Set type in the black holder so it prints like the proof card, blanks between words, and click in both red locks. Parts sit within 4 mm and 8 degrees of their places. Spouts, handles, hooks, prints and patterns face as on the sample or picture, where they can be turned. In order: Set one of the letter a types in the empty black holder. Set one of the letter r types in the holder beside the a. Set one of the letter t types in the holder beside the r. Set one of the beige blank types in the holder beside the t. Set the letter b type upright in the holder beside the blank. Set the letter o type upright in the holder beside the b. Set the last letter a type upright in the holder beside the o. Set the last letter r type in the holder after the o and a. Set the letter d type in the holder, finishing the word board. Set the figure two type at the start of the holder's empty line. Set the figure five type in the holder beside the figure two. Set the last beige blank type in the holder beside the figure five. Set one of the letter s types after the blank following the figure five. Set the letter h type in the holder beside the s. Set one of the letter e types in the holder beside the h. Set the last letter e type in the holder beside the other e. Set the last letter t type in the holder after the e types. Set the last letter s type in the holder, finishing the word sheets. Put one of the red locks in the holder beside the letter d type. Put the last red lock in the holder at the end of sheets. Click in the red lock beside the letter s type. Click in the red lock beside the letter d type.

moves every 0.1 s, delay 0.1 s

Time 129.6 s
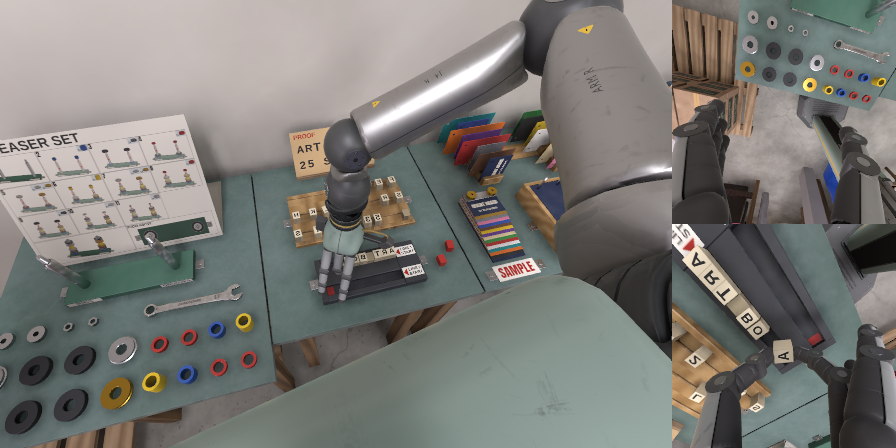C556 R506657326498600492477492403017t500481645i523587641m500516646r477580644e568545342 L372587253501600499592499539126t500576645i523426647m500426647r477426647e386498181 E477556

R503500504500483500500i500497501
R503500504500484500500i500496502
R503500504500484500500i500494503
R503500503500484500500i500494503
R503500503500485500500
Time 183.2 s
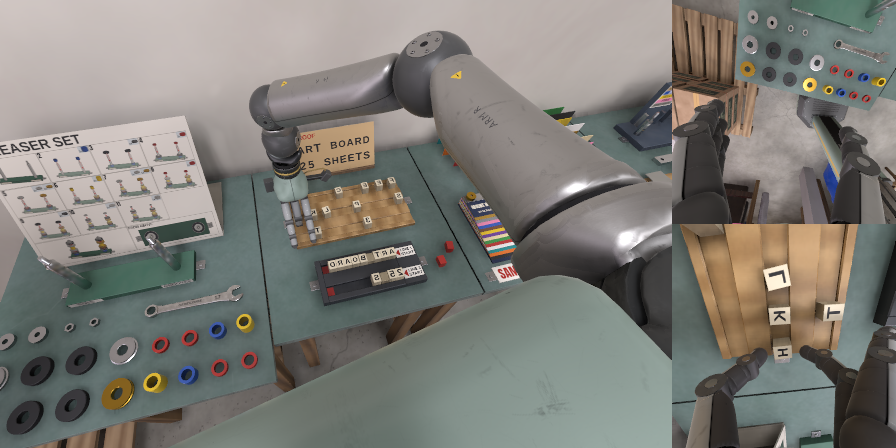C556 R475666364502600492527492404034t500472645i523599632m500525646r477603629e533559340 L372588253501600499592499539126t500576645i523426647m500426647r477426647e385498180 E477556

Rt500504500m500496500
Rt500504500m500496500
R502499500t500504500m500496500
Rt500504500m500496500
Rt500504500m500496500
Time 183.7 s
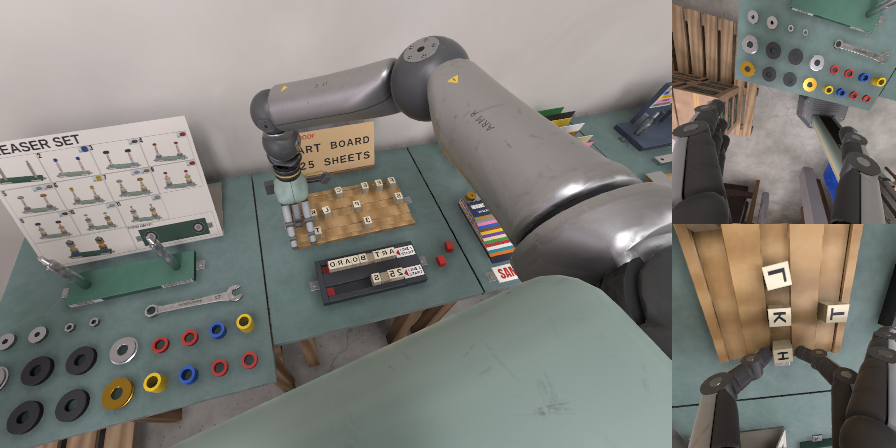C556 R476667364502600492527492404023t500478644i523599632m500519646r477603629e533560340 L372588253501600499592499539126t500576645i523426647m500426647r477426647e385498181 E477556

R501498499t500504500m500496500
R501494499t500504500m500495500
R501490499t500502499i500503497m500495498r500499501
R501485499t500505498i500500499m500490496r500495504
R502482498t500508497i500497503m500486494r500494505
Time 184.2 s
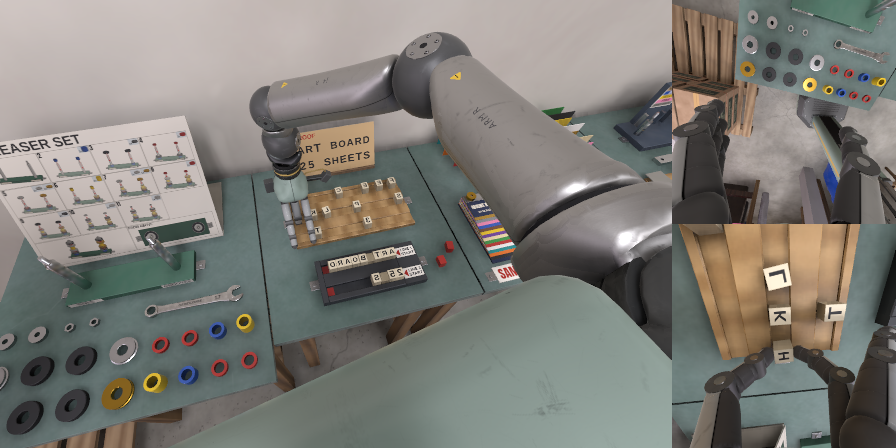C556 R475664363502600492527492404018t500480645i523599632m500516647r477602629e534557341 L372588253501600499592499539126t500576645i523426647m500426647r477426647e386498181 E477556

R506483496i500495504r500494505
R511488490t500510497i500495504m500487495r500494505
R520494480i500495504r500494505
R528497472i500496503r500493505
R534499466500501500500t500509497i500497502r500493504e537495504
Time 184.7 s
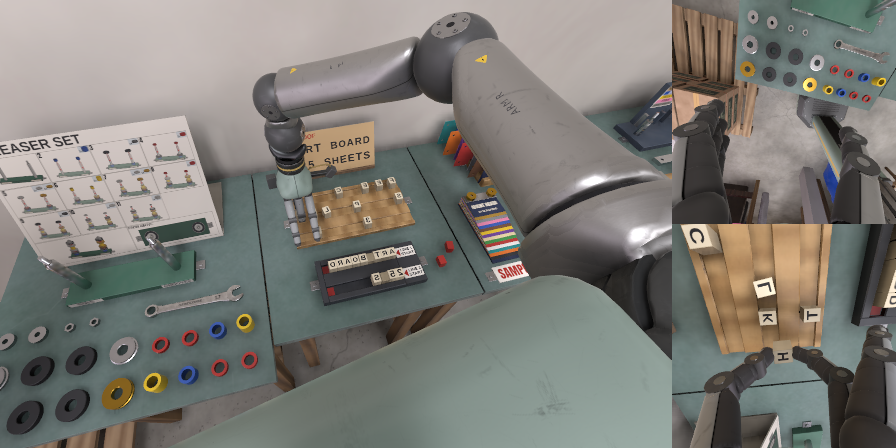C556 R482658357502600492527492404017t500481645i523592638m500515646r477594637e546554343 L372588253501600499592499539126t500576645i523426647m500426647r477426647e386498180 E477556

R537500464r500494504
R538500462i500498501r500494504
R536499463499501500500i500498501r500493504
R537500462i500497502r500496502
R536500463500501500500i500496502r500499500
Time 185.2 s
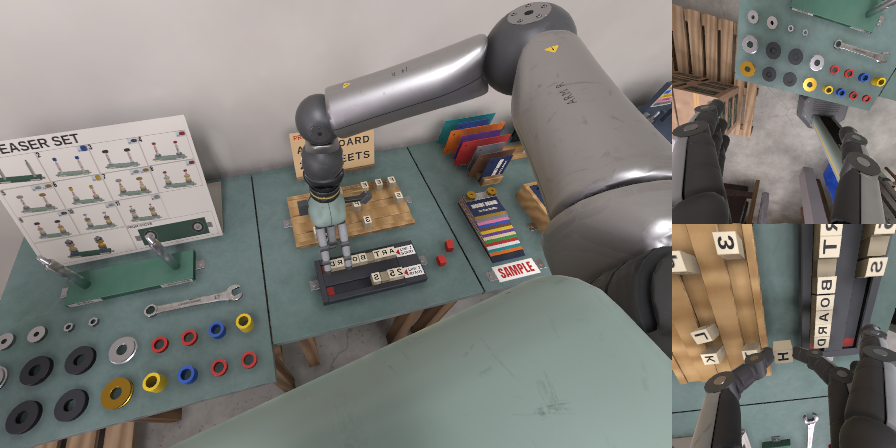C556 R501657338502600492525492404017t500481645i523588640m500515646r477583643e567552343 L372587253501600499592499539126t500576645i523426647m500426647r477426647e385498181 E477556

R537500463500501500500r500499500e533501494
R534500466i500498501r500497501e528500494
R527500473i500497501e522501494
R521501479499501500500i500497502r500496502e517502495
R513501487
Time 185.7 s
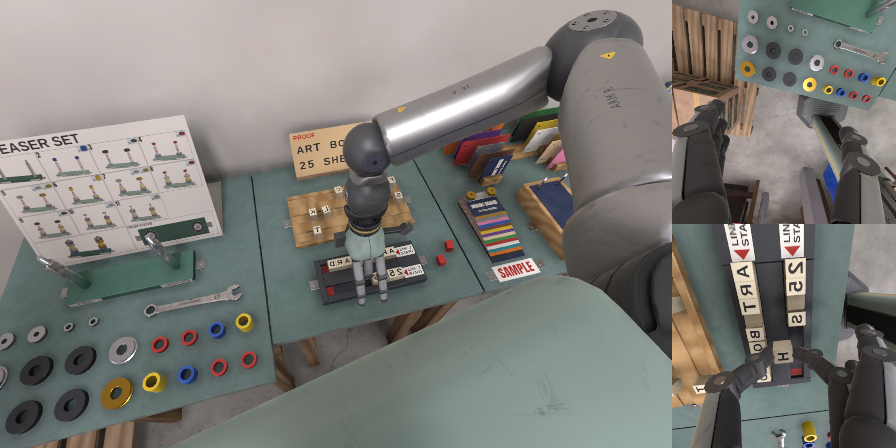C556 R517658321502600493524492403017t500481645i523583643m500515646r477580644e581554340 L372587253501600499592499539126t500576645i523426647m500426647r477426647e385498181 E477556

R507500493i500497501
Ri500499500
hold
Ri500498501
hold
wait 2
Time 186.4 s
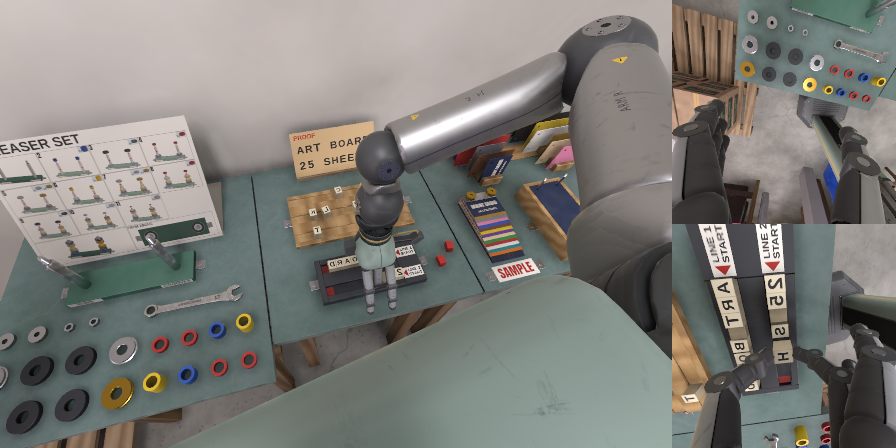C556 R520658319502600492523492403017t500481645i523578645m500515646r477578645e582554339 L372588253501600499592499539126t500576645i523426647m500426647r477426647e385498181 E477556

hold
R500500499
hold
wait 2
R500504499
R500509499
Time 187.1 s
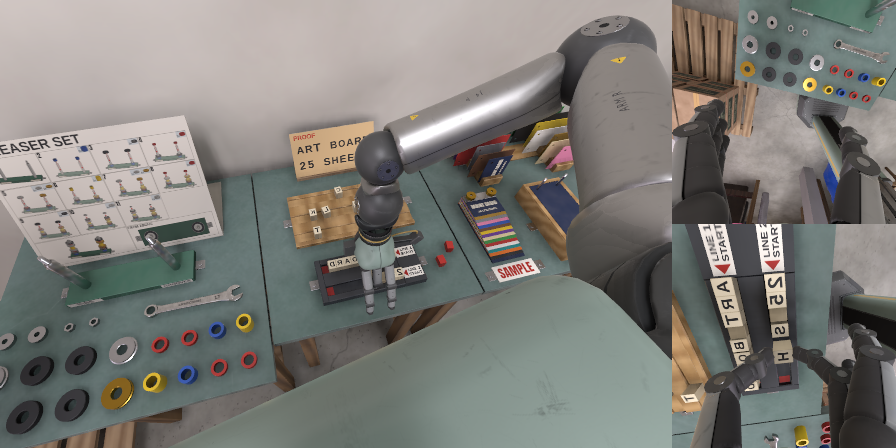C556 R520659319502600492523492403017t500481645i523578645m500515646r477578645e582554339 L372588253501600499592499539126t500576645i523426647m500426647r477426647e385498181 E477556

R500511500
R501511500
R501510499
R501508499
R502505500
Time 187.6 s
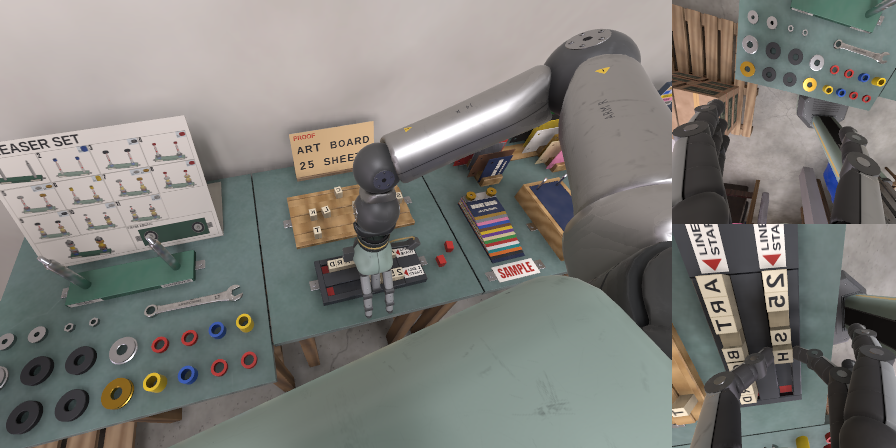C556 R519665319502600492523492403017t500481645i523578645m500515646r477578645e581558339 L372588253501600499592499539126t500576645i523426647m500426647r477426647e385498181 E477556

R504504500
R504502500
hold
hold
Rt500507498m500491497
R503500499t500502499m500497499
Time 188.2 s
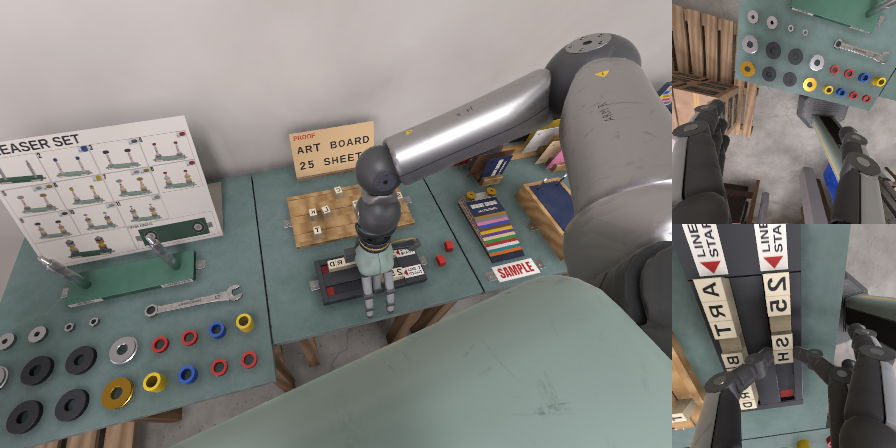C556 R520666319502600492523492403017t500481644i523578645m500515646r477578645e582558339 L372588253501600499592499539126t500576645i523426647m500426647r477426647e385498181 E477556

Rt500499500m500501500
hold
Rt500499500
Rt500499500m500501500
R501497499t500496500m500503500
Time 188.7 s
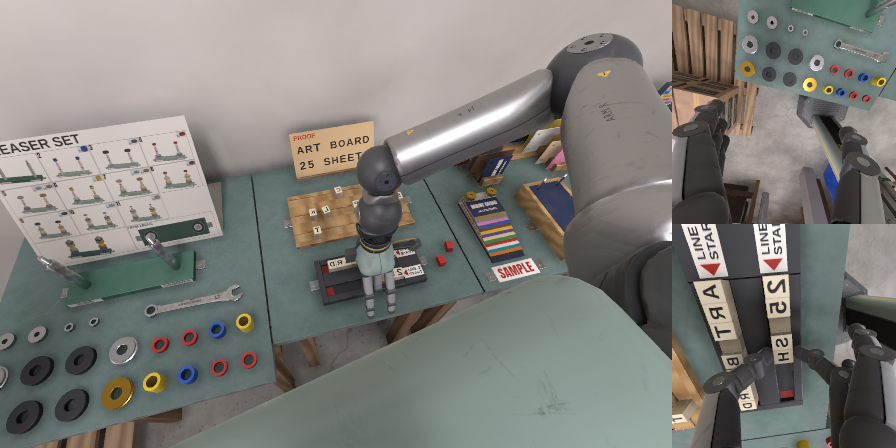C556 R521666319502600492523492403020t500480644i523578645m500517646r477578645e582558339 L372588253501600499592499539126t500576645i523426647m500426647r477426647e385498181 E477556

R501493500t500492500i500508496m500508500r500508496
R500489500t500488500i500514492m500511500r500514492
R500487501t500491500i500514492m500510500r500517489
R500488505t500495500i500513491r500516489
R501491512i500511492r500511492
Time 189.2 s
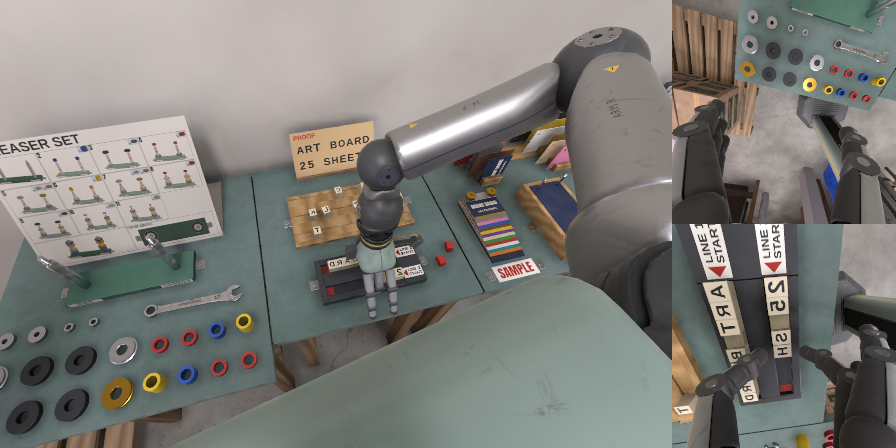C556 R521661319502600492523492403041t500469645i523591638m500528646r477591638e583555339 L372588253501600499592499539126t500576645i523426647m500426647r477426647e385498181 E477556

R501495525i500510492r500507495
R501498537r500505496e501493500
R502500545e499493501
R502500547i500502498
R501500549
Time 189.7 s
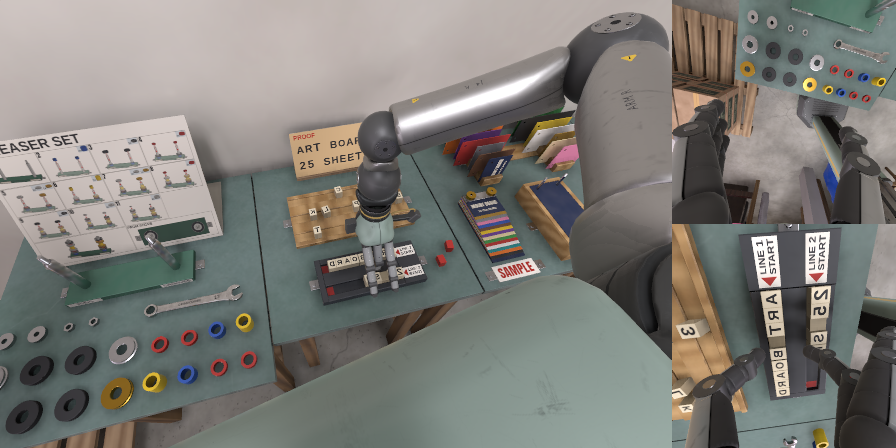C556 R521659337502600492523492403043t500469645i523601631m500530646r477602630e584552339 L372587253501600499592499539126t500576645i523426647m500426647r477426647e385498181 E477556

R501500549
R502499548
R502499548
R501500548
R501500548e475499507
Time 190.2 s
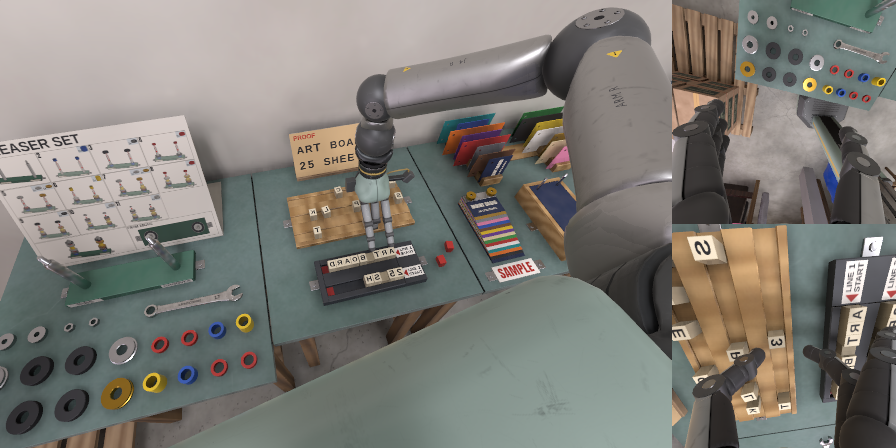C556 R521659364502600492524491403043t500469645i523601631m500530646r477602629e576552341 L372587253501600499592499539126t500576645i523426647m500426647r477426647e385498181 E477556

R501500547e471498507
R501499544e471504505
R501499535e474506504
R501500526
R501500516
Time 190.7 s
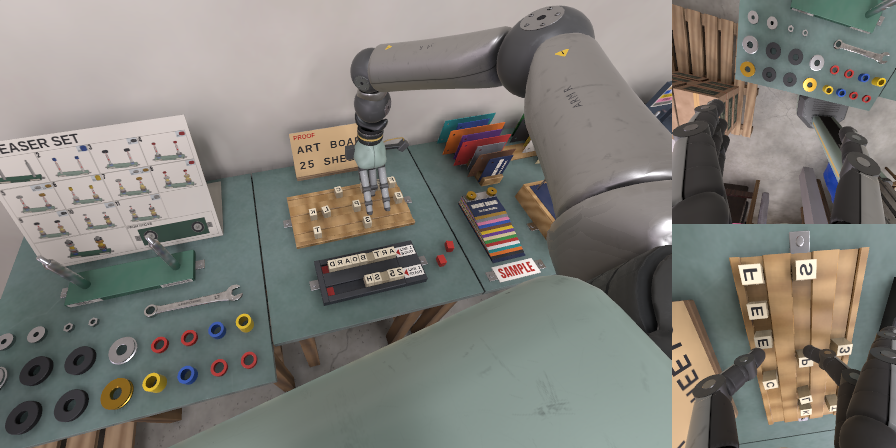C556 R521660387502600491524491403043t500469645i523601631m500530646r477602629e563553343 L372587253501600499592499539126t500576645i523426647m500426647r477426647e386498180 E477556

R501499507
hold
hold
hold
hold
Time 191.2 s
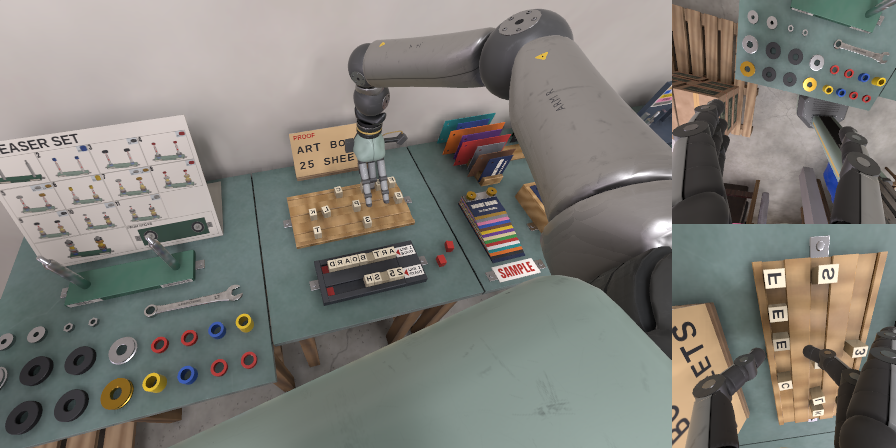C556 R521660390502600492524492403043t500469645i523601631m500530646r477602629e561554343 L372587253501600499592499539126t500576645i523426647m500426647r477426647e385498180 E477556

hold
R501505499t500503500i500502498m500497500
R502511499500499500500t500505500m500495500
R502513499
R501512499t500504500m500496500
R501508499t500504500m500496500
